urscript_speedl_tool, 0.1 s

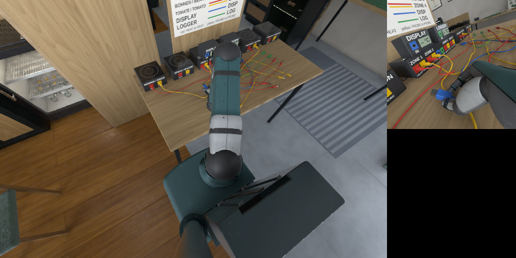R 89 762 726, -53 49 69, 79 0 61, 3, tips 14 36 123, 15 62 125, 7 45 63. Base. Head -30 62. Camera 1579, 0 88 47, 100 0 0

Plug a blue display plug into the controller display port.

speedl(in_tool([0.008, -0.070, 0.040, 0.11, 0.12, -0.06]), a=5)
rq_move(255)
set_thumb([-0.004, -0.024, 0.010])
set_index([-0.004, 0.024, 0.014])
set_middle([0.000, 0.000, 0.000])
set_base([0.000, 0.000, 0.00])
set_head([0.00, 0.00])
